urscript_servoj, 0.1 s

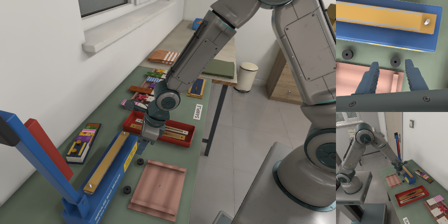R joints 1 35 22 121 -32 9 9, 525 178 103, 27 22 -94, 61 -79 -1, 42. Torso joints 558. Base. Camera 178 515 609, 47 -65 -59, -78 -62 7
servoj([0.0130, 0.6026, 0.3900, 2.1123, -0.5620, 0.1575, 0.1618])
rq_move(158)
set_torso([0.558])
set_base([0.000, 0.000, 0.0000])

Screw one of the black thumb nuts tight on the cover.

servoj([-0.2788, 0.6559, 0.0759, 2.1274, -0.4995, 0.0110, 0.3701])
set_base([0.000, 0.000, 0.0002])
